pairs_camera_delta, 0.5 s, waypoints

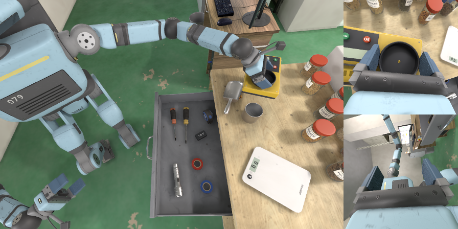R -362 245 605, 69 -66 29, 10 48 87, 94. L 396 -160 694, 77 50 39, -33 84 -43, 92. Camera 1650, -10 -47 -88

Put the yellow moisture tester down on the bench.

R: position x=-2 y=+0 z=+0 rotation rx=+0.0 ry=+0.1 rz=-0.1 grip=+1 | L: position x=+74 y=-13 z=+60 rotation rx=-0.8 ry=-7.8 rz=-15.7 grip=-10
